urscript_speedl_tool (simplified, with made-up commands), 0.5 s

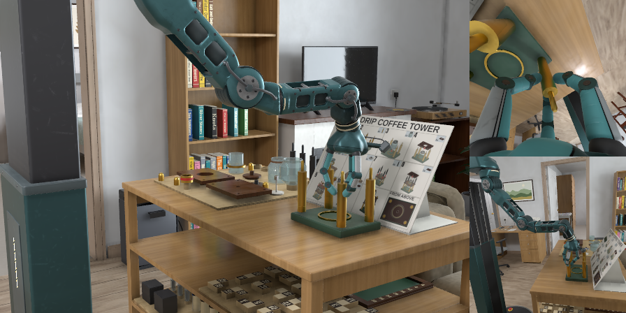R 261 335 1389, -13 98 -17, -57 -21 -79, 22, tips 0 -21 152, 17 10 152, -15 9 152. Base. Camera 1273, 0 18 98, 100 1 0

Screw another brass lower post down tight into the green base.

speedl(in_tool([-0.001, 0.001, 0.001, -0.01, 0.38, -1.77]), a=5)
rq_move(206)
set_thumb([0.000, -0.006, 0.000])
set_index([0.005, 0.004, 0.001])
set_middle([-0.006, 0.004, 0.000])
set_base([0.000, 0.000, 0.000])
